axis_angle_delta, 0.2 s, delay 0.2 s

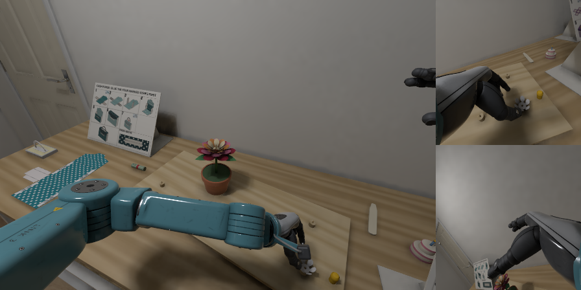R 502 -210 457, 26 97 -3, 94 -24 23, 96, tips 15 -12 123, 21 106 124, 4 106 125. L 457 -112 87, -12 -49 -87, -97 25 0, 31, tips 15 -15 124, 15 -79 125, 6 -44 74. Base. Camera 168 20 550, 82 19 -54, 22 -97 0

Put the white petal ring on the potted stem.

right position: 0.0 0.0 0.0
left position: -0.6 -2.0 -2.8; rotation: 0.01 0.08 -1.00 0.8; gripper: 3.1; thumb: 0.0 0.0 0.0; index: 0.0 0.0 0.0; middle: 0.0 0.0 0.0
base: 0.0 0.0 0.0
